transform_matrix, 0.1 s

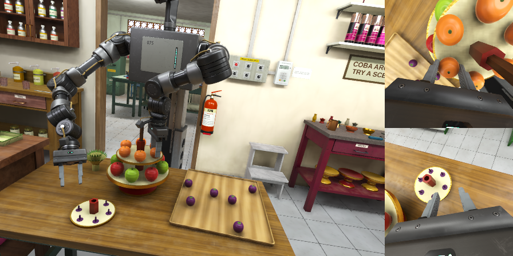R 607 -117 97, 48 46 -74, 69 -72 0, 47. L 389 115 189, 0 0 -100, -72 -69 0, 45. Base. Camera 1208 440 578, -94 -20 -29, -25 96 13
right matrix: 0.536 0.693 0.483 0.607 0.518 -0.721 0.461 -0.117 0.667 0.003 -0.745 0.097; gripper: 0.047
left matrix: 0.691 -0.723 0.000 0.389 -0.723 -0.691 -0.001 0.115 0.001 0.001 -1.000 0.189; gripper: 0.045
base: 0.000 0.000 0.000

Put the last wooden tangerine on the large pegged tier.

right matrix: 0.535 0.693 0.483 0.607 0.517 -0.721 0.461 -0.117 0.668 0.003 -0.744 0.097
left matrix: 0.691 -0.723 0.001 0.389 -0.723 -0.691 -0.001 0.115 0.002 0.000 -1.000 0.189; gripper: 0.036
